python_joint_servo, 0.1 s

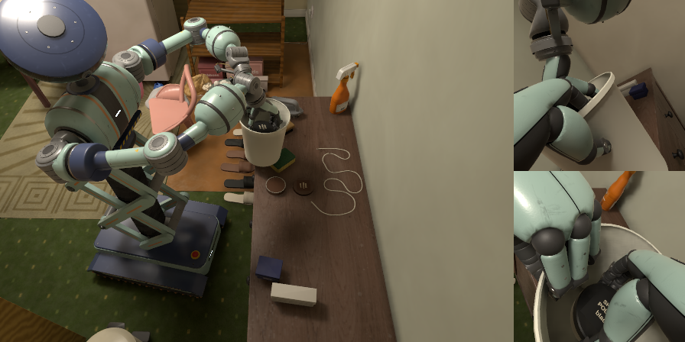R joints 103 0 -88 64 90 -78 22, 582 112 198, -17 -21 -96, 71 65 -27, 69, tips 16 6 124, 21 91 126, 4 90 126, -13 85 122. L joints 83 67 -74 115 108 -37 -18, 531 162 211, 23 -39 -89, -47 76 -46, 0, tips 16 -40 124, 21 -57 124, 8 -51 125, -12 -50 121. Torso joints 306. Camera 769 -703 1043, -15 59 -80, 98 21 -3
right.servo_j([1.799, -0.004, -1.534, 1.115, 1.575, -1.361, 0.385])
right.gripper.move(0.069)
right.move_thumb(0.016, 0.006, 0.124)
right.move_index(0.021, 0.091, 0.126)
right.move_middle(0.004, 0.090, 0.126)
right.move_ring(-0.013, 0.085, 0.122)
left.servo_j([1.457, 1.165, -1.290, 2.001, 1.888, -0.650, -0.308])
left.gripper.move(0.000)
left.move_thumb(0.016, -0.040, 0.124)
left.move_index(0.021, -0.057, 0.124)
left.move_middle(0.008, -0.051, 0.125)
left.move_ring(-0.012, -0.050, 0.121)
torso.move(0.306)

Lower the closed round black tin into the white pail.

right.servo_j([1.735, 0.015, -1.561, 1.174, 1.518, -1.310, 0.424])
right.gripper.move(0.054)
right.move_thumb(0.016, 0.022, 0.124)
right.move_index(0.020, 0.082, 0.126)
right.move_middle(0.004, 0.082, 0.124)
right.move_ring(-0.013, 0.083, 0.122)
left.servo_j([1.456, 1.167, -1.289, 2.003, 1.889, -0.646, -0.310])
left.move_thumb(0.013, -0.058, 0.116)
left.move_index(0.020, -0.048, 0.121)
left.move_middle(0.005, -0.038, 0.117)
left.move_ring(-0.012, -0.048, 0.120)
